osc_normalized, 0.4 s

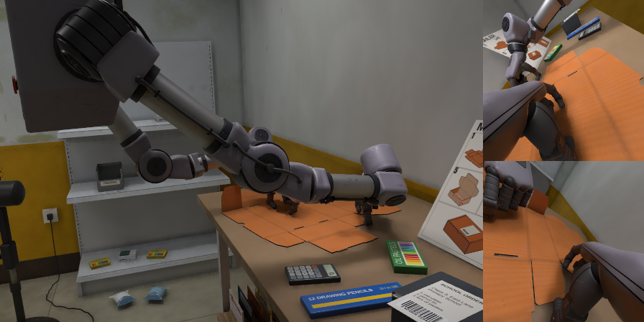R 667 -167 6, 9 12 -99, 59 80 15, 35, tips 14 12 111, 24 80 112, 5 44 75, -11 40 67, -27 37 60. L 528 5 4, 1 -1 -100, -28 96 -1, 34, tips 15 -13 111, 24 -79 112, 5 -44 75, -11 -40 66, -27 -37 60. Base. Camera -65 -916 387, 44 87 -21, 89 -46 -5

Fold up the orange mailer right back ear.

[-0.001, 0.027, 0.128, 0.000, 0.000, 0.000, 0.36, 0.007, 0.008, 0.000, 0.000, 0.000, 0.000, 0.000, 0.000, 0.000, 0.000, 0.000, 0.000, 0.000, 0.000, 0.000, 0.000, 0.000, 0.000, 0.000, 0.000, 0.000, 0.31, 0.000, 0.000, 0.000, 0.000, 0.000, 0.000, 0.000, 0.000, 0.000, 0.000, 0.000, 0.000, 0.000, 0.000, 0.000, 0.000, 0.000, 0.000]
